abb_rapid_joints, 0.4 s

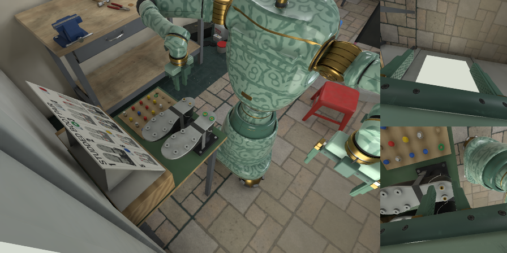R joints 102 50 -87 130 131 -113 24, 388 -184 195, 0 1 -100, -100 -5 0, 32. L joints 151 77 -122 111 153 -129 80, 407 412 307, 0 0 -100, 0 100 0, 110. Torso joints 268. Base. Camera 804 332 830, -38 -43 -82, -73 69 -2
T_ROB_R: MoveAbsJ [102.2,50.3,-86.6,129.9,130.8,-113.2,24.2], vmax, fine, tool0;
T_ROB_R: g_MoveTo 31.8;
T_ROB_L: MoveAbsJ [151.5,76.9,-121.9,111.1,153.0,-129.3,79.6], vmax, fine, tool0;
T_ROB_L: g_MoveTo 110.0;
Set_torso [268.2];
Set_base [0.0,0.0,0.0];

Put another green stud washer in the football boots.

T_ROB_R: MoveAbsJ [91.1,60.8,-86.4,131.1,118.5,-109.0,12.6], vmax, fine, tool0;
T_ROB_L: MoveAbsJ [151.4,76.9,-121.9,111.1,152.9,-129.3,79.6], vmax, fine, tool0;
